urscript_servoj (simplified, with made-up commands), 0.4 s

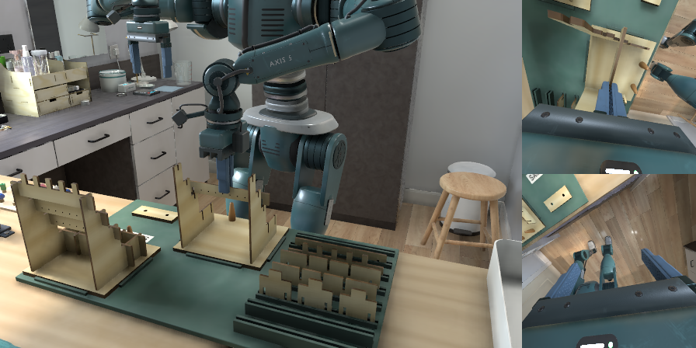R joints 87 59 -72 138 -80 101 -100, 298 -199 312, 1 0 -100, 0 -100 0, 110. L joints 88 43 -107 101 85 -71 -16, 456 190 145, 1 -1 -100, -97 -26 -1, 3. Torso joints 485. Base. Camera 1035 727 487, -73 -57 -38, -61 79 -1
right: servoj([1.5260, 1.0250, -1.2650, 2.4083, -1.3910, 1.7667, -1.7453])
right: rq_move(0)
left: servoj([1.5405, 0.7469, -1.8721, 1.7604, 1.4813, -1.2473, -0.2750])
left: rq_move(248)
set_torso([0.485])
set_base([0.000, 0.000, 0.0000])

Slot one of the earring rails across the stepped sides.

right: servoj([1.5259, 1.0227, -1.2658, 2.4058, -1.3916, 1.7672, -1.7457])
left: servoj([1.5147, 0.7387, -1.8781, 1.7436, 1.4632, -1.2264, -0.2769])
left: rq_move(254)
set_base([0.000, 0.000, -0.0001])
